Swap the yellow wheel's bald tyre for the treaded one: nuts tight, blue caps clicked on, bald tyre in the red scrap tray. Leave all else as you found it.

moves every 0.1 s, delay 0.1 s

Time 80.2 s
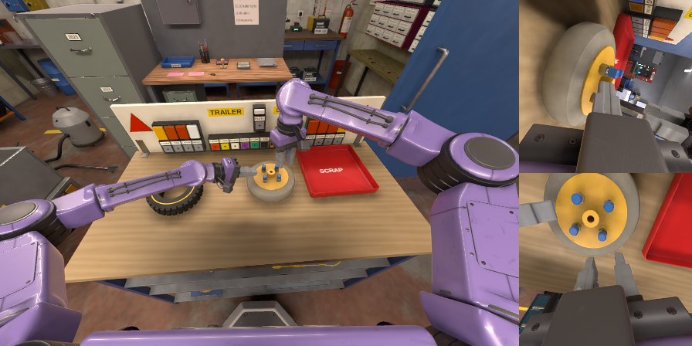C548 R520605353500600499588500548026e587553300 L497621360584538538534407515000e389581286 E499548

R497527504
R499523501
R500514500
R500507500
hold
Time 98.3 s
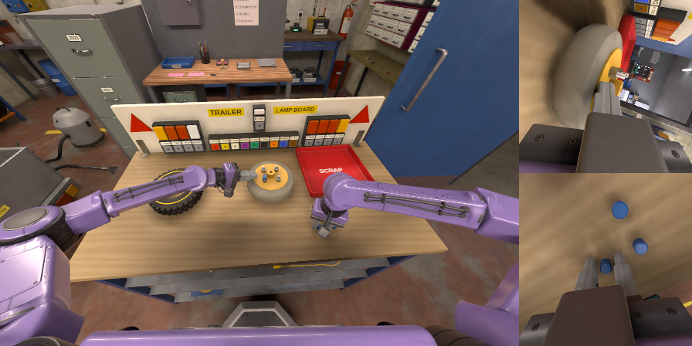C548 R552642314500600500594500465026e623566274 L497626360585536539533407514000e389586286 E499548

R500493501
R500481501
R500463502
R499446503
R491438509e493475501
R478441520e480471517
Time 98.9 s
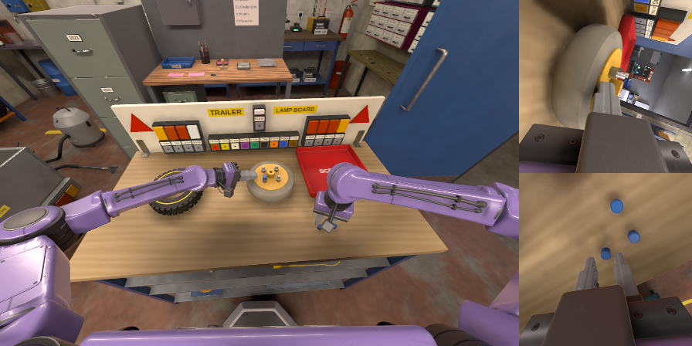C548 R552631314500600501594501465026e624561272 L497626360585536539533407514000e389586286 E499548

R463456533e464471535
R451475544e452476546
R444491549499500500500e444484549
R442499551e440491546
R442501551e438497541
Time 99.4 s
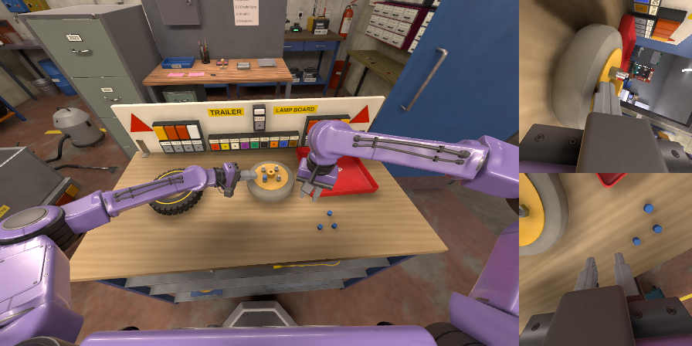C548 R539612326500600500594500465026e608550286 L497626360585536539533407514000e389586286 E499548

R442502551e436503536
R446504547e438508530
R453508541e445511522
R466514531e459513515
R480520519e476514510
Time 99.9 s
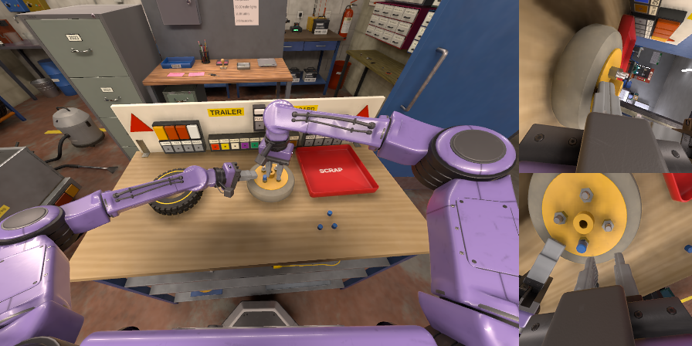C548 R511613349501600499594499465026e580550302 L497626360585536539533407514000e389586286 E499548

R492525510e491514506
R498526505e498513504
R500521503
hold
R500505501
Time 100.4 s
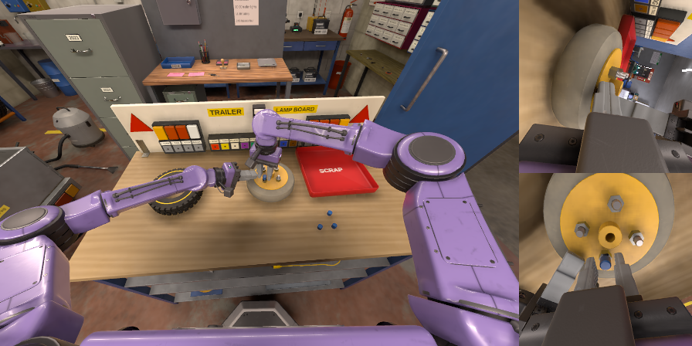C548 R506622354500600500594500465026e573556305 L497625360585536539533407515000e389586286 E499548

hold
hold
hold
hold
R500501502500500500474
hold
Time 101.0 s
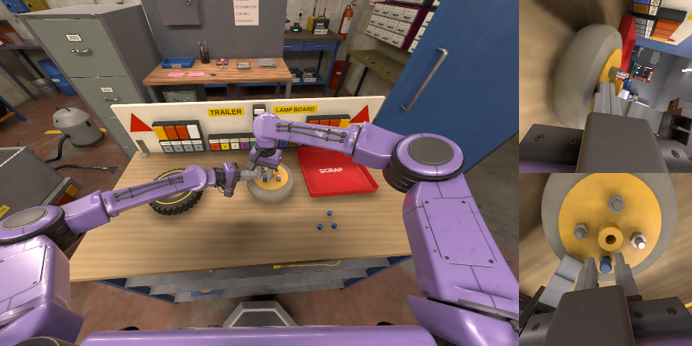C548 R506623354500600500594500465023e573556305 L497625360585536539533407514000e389586286 E499548

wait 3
R500497501
R500494501
R500490501
R500486501
R500478501
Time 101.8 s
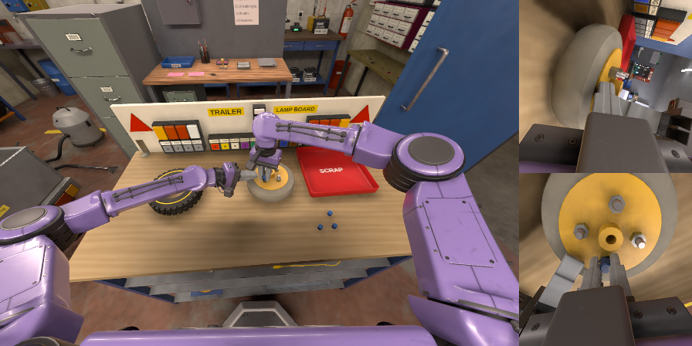C548 R506623353500600500594500465015e573556305 L497625360585536539532407515000e389586285 E499548

R502481499
R509482492499499500500e513491495
R518484481500497500500e527490491
R530490466500495500500e543490485
R539496455499494500500e552491479
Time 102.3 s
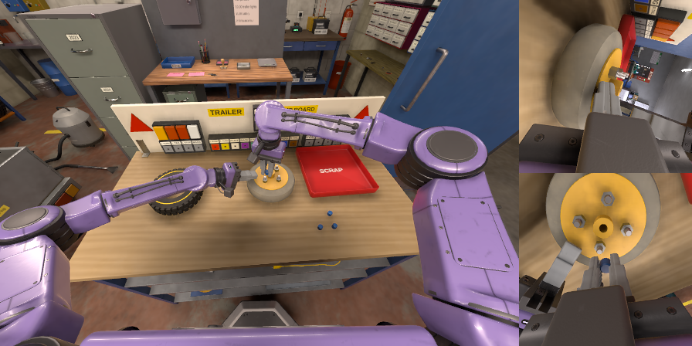C548 R509614351500600500594500467015e578551303 L497626360585536539532407514000e389586286 E499548

R544500449499493499500e556495474
R545502447498493499500e556499470
R545503446499492499500e554503466
R545508447498492499500e551507464
R539523454498493499500e544516469
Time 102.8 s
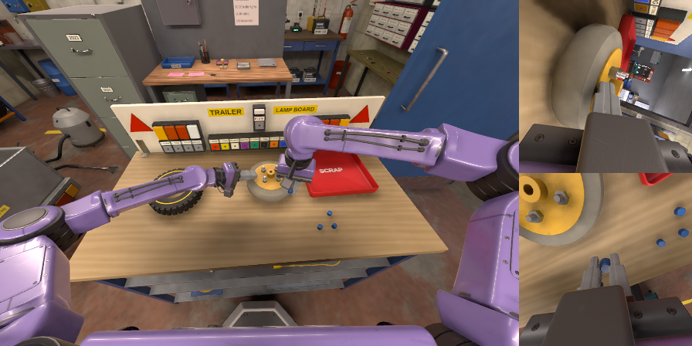C548 R527612328500600501597501477015e602549291 L497625360585536539533407514000e389586286 E499548

R532539463498495500500e534523476
R519554478e519526490
R509558490e507526501
R502550497e500522507
R500537500e499517506
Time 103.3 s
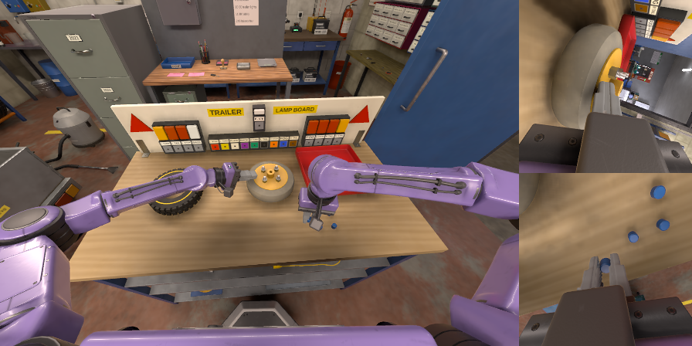C548 R540630313500600500599500484015e616559282 L497626360585536539533407514000e389586286 E499548

R500526501e499511504
R500519501e499509503
R500511501
R500505501
hold
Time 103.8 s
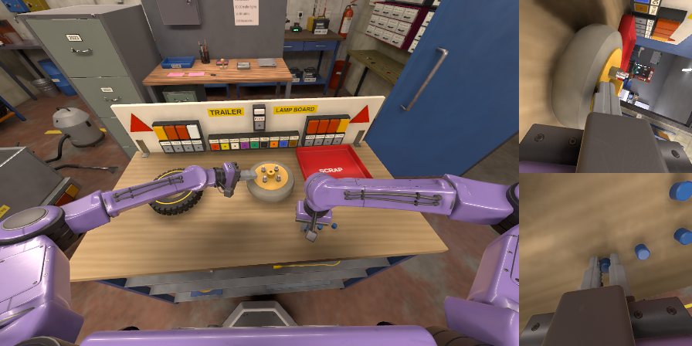C548 R540642313500600500599500484015e615564284 L497626360585536539533407514000e389586286 E499548

hold
R500502501500500500511 L500504500
R500500501 L500500499
R500488501 L499496496
R500473501 L498493492
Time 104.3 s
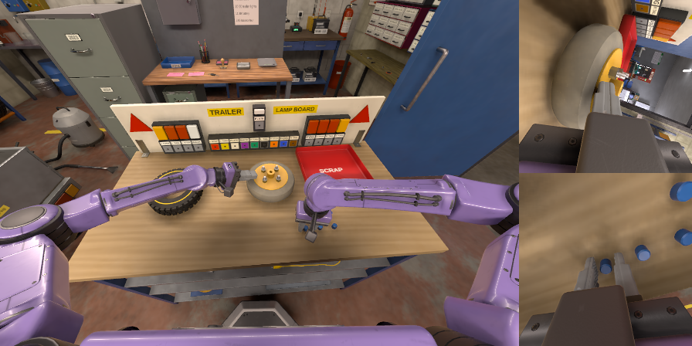C548 R540642312500600500599500484026e615564284 L497625360585537538534407515000e389585285 E499548

R499452502e500480493 L496492488
R497440505e497475494 L494496484
R489440520500497500500e487474504 L494500485
R480450537500495500500e474476517 L496504488
R472469553499492499500e462485530 L497507494
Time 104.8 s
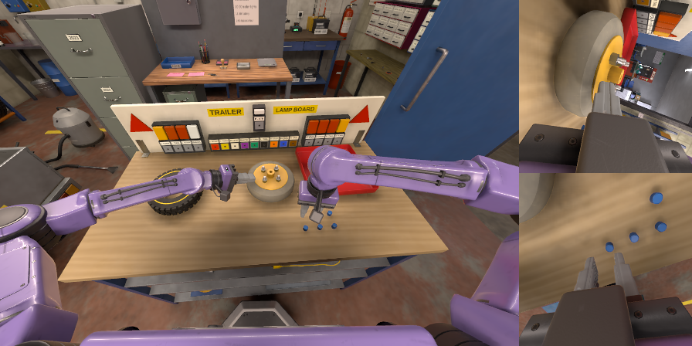C548 R539622316500600500599501485026e615555282 L495623355584538538534407515000e385581283 E499548

R467485562500491499500e455495536 L499510498
R465497566500491500500e450502537 L499511500
R466501564501491501500e449508534 L500510500
R472507554501493501500e456512527 L500507499
R479513540501494500500e466515520
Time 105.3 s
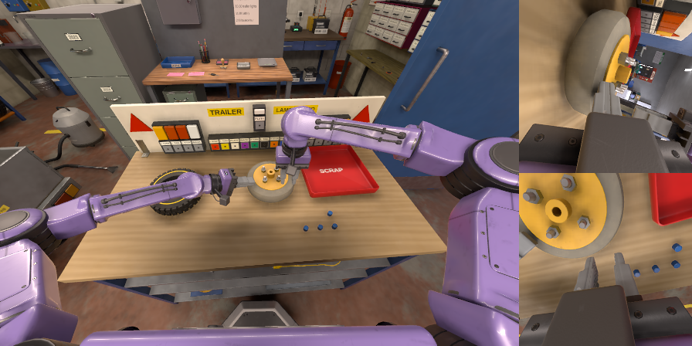C548 R523614345500600499600500499026e595552297 L495627353585537538534407515000e385583282 E499548

R488522525
R495527512501502500500
R498526504501519500500
R498520502501538500497e497499500
R497515502501552500500e494494500
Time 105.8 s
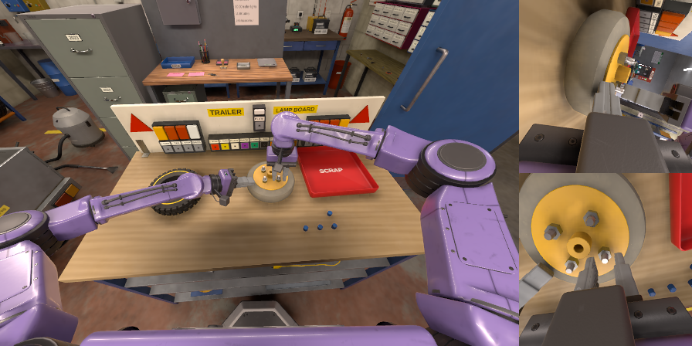C548 R518623353500600500599500489026e584558303 L495627353585536539533407515000e385584282 E499548

R497513502500554501500e493492500
R498508502500539500500e494493500
hold
R500502502500505500500
hold
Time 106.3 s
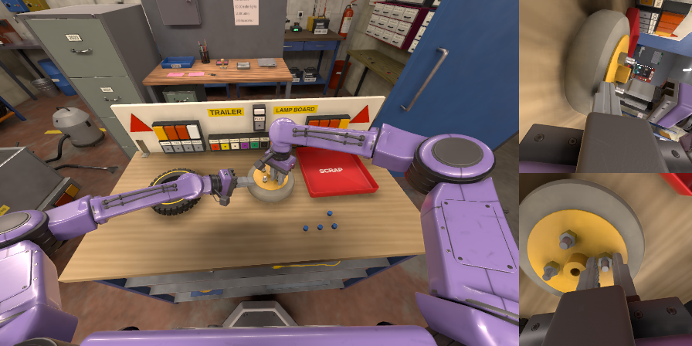C548 R518627353500600500576500435023e582555303 L495627353585536539533407515000e385584282 E499548

hold
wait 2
R500501501500510500500
R499501502500518500477
R499500502500516500500
hold
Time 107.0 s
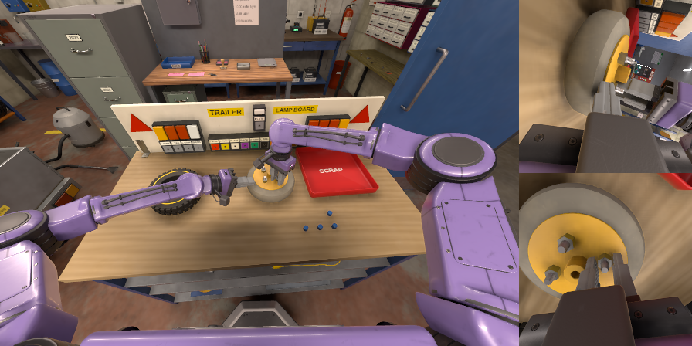C548 R518628353500600500572500430023e581554303 L495627353585536539533407515000e385584282 E499548

hold
R500500501500496500500
R501500500500477500500e505508501
R502500499500455500500
R503500499500440500500e511519502
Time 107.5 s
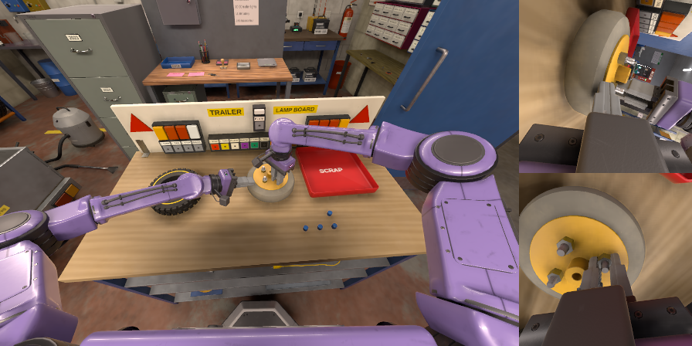C548 R518627354500600500570500429016e581554303 L495627353585536539533407515000e385584282 E499548

R503500499500436500500
R504500500500435500500e510520501
R504500501500435500500e508519501
R504500501500434500500e507520501
R504500502500435500500e505518501
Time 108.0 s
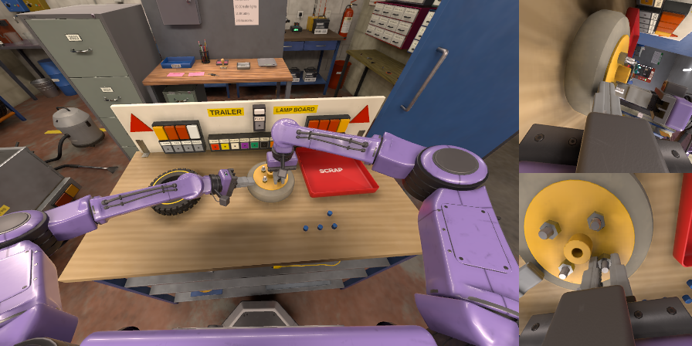C548 R519627353500600500598500519016e586562303 L495627353585536539533407515000e385584282 E499548

R503500503500435500500e503517501
R503500504500435500500e502517501
R502500504500434500500e501519501
R502500505500434500500e500519501
R501500505500435500500e497516502
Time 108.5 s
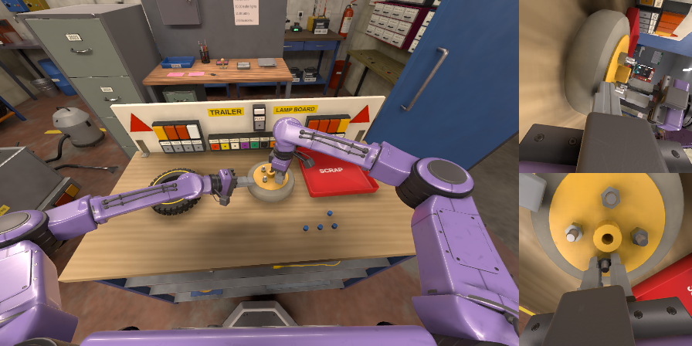C548 R520627354500600500543500590016e587571304 L495627353585536539533407515000e385584282 E499548

R500500505500435500500e496516501 Le501500501
R499500505500435500500e494516502
R499500505501438500500e496514501
R499500504501458500500e498510500
R500500503501484500510e499505500
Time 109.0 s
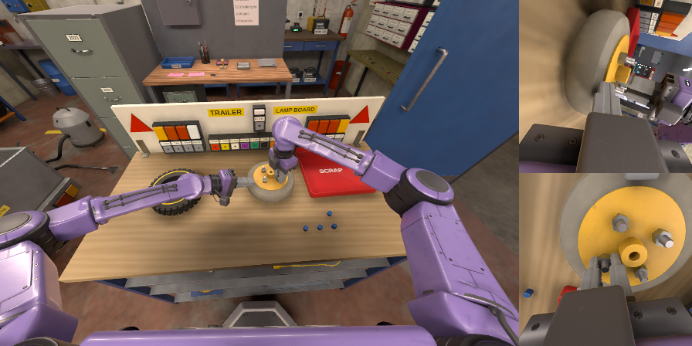C548 R520628356500600499436500577016e586579304 L495627353585536539533407515000e385585282 E499548

R501500501501520500506
R502500499500548500500e503488500
R502500497500565500500
R502500497500571500500e504483499
R501501497500572500500
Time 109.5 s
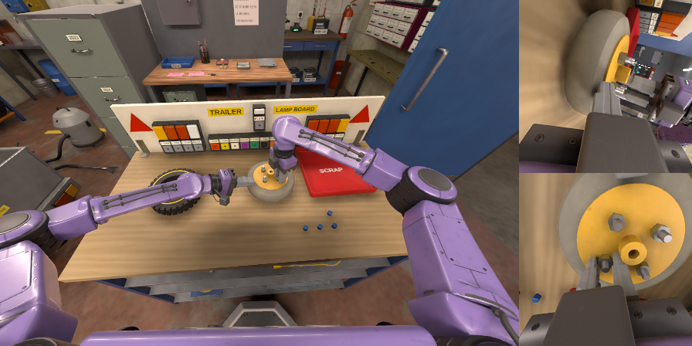C548 R520627355500600500462500593022e586576304 L495626353585536539533407515000e385584282 E499548

R499501496500571500500e501483499
R498500497500571500500e501482498
R497500497500571500500
R497500498500571500500e498481498
R497501498500570500500
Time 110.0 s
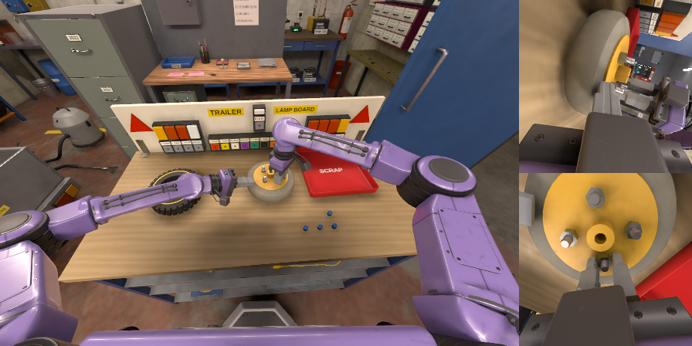C548 R520627354500600500568500573022e587567304 L495627353585536539533407515000e385584282 E499548

R496501499500570501500e494482499
R496500501500571501500e492480499
R496500502500571501500e491482499
R496500503500567500500e490483499
R498500502500546500500
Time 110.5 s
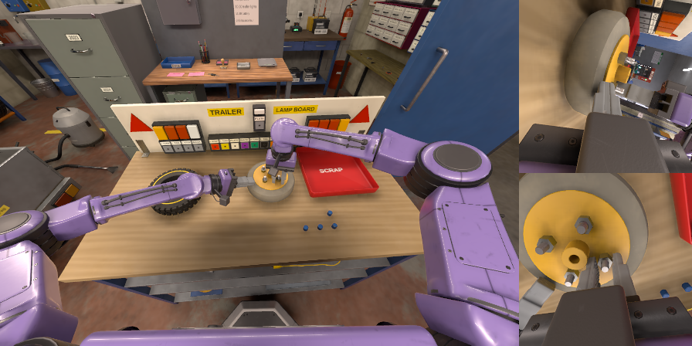C548 R518627353500600500598500482022e584558303 L495627353585536539533407515000e385584282 E499548

R501500503500518500478
R502501501499481500500
R503501500500452500500e508514501
R504501500500435500500
R504501500500430500500e511522501
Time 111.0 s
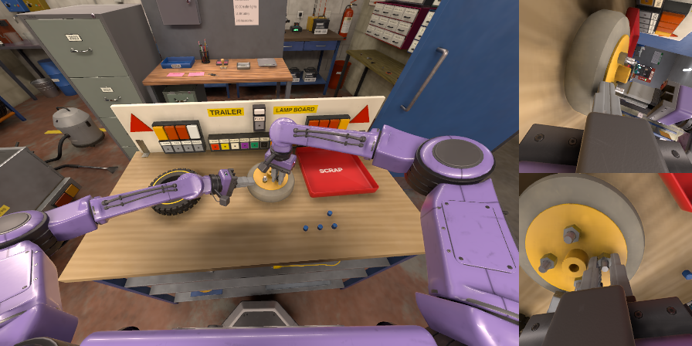C548 R518627353500600500591500458016e583557303 L495627353585536539533407515000e385584282 E499548

R505500501500429500500e510523501
R504500502500429500500e508523501
R504500503500429500500e505520501
R503500504500429500500e503519501
R502500505500429500500e501517501
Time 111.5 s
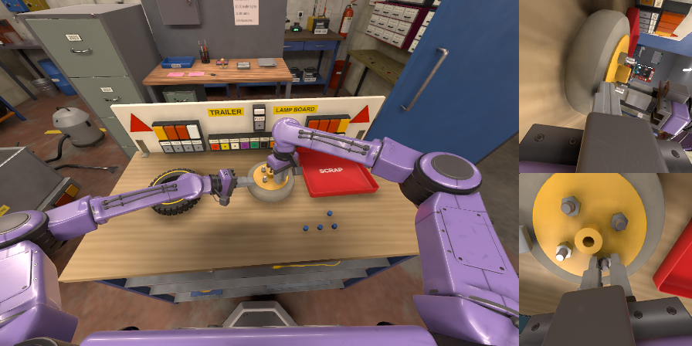C548 R520627353500600500577500563016e587567303 L495627353585536539533407515000e385584282 E499548

R502500505500429500500e499519502
R501500505500429500500e497519503
R500500506500429500500e497518501
R499500505500429500500e494518502
R498500505500434500500e493517502
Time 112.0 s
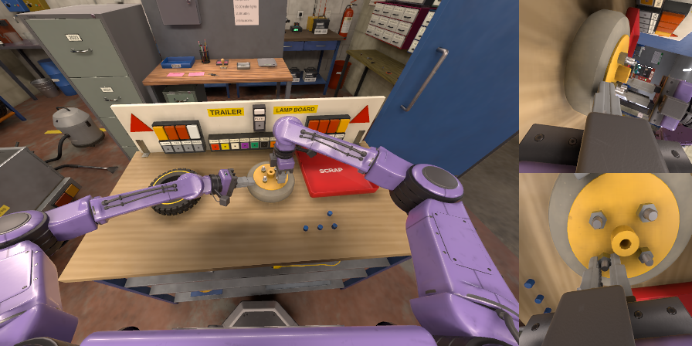C548 R521627355500600500476500597016e587575304 L495627353585536539533407515000e385584282 E499548

R498500504500455500500
R499501503501478500500
R500501502
hold
hold
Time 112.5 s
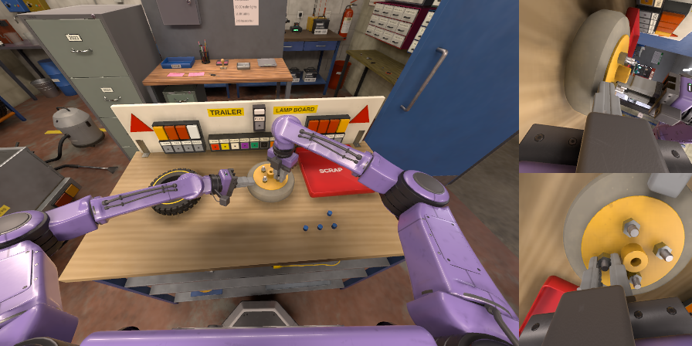C548 R520627356500600500424500565016e585580305 L495627353585536539533407515000e385584282 E499548

R501501500500525500510
R502501499500550500506e505486499
R502501498501568500500e505483500
R503501500501572500500
R504500501500574499500e504481498
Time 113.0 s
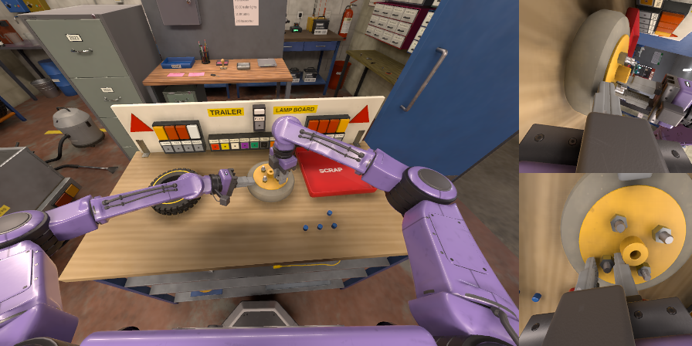C548 R520627355500600500461500592025e586576305 L495627354585536539533407515000e385584283 E499548

R505500501500575500500e503481498
R499500496499572500500e499481499
R497500496500571500500e498480499
R496501498500571500500e496479499
R496501499500571500500e495481499
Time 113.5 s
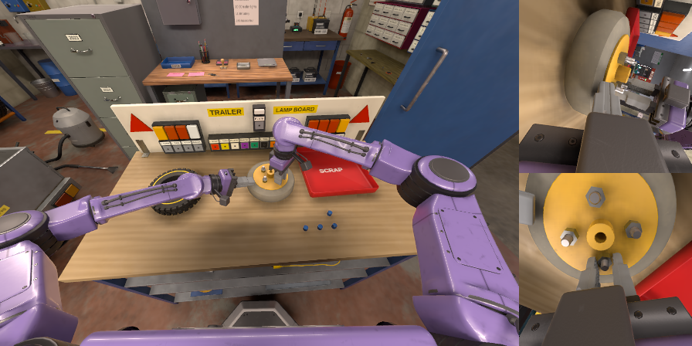C548 R520627354500600500559500581022e587567304 L495627353585536539533407515000e385584282 E499548

R496500500500571501500e494481499
R496500500500571501500e493481499
R496500501500571500500e490480499
R496501502499566500500e489482499
R498501503500546500500
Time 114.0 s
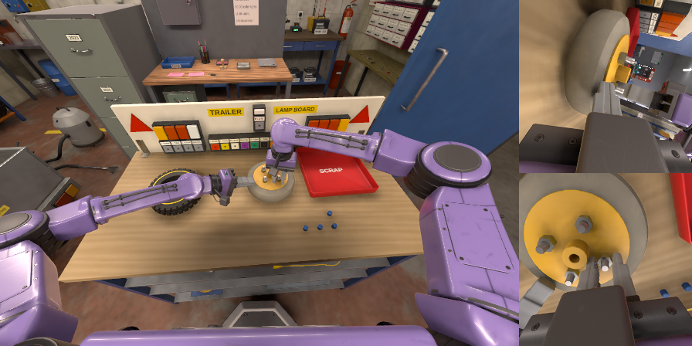C548 R518627353500600500598500482022e584558303 L495627353585536539533407515000e385584282 E499548

R500501503500518500478
R501501501500481501500
R503500499500452500500e509514501
R504500499500435500500
R504500500500430500500e509521502
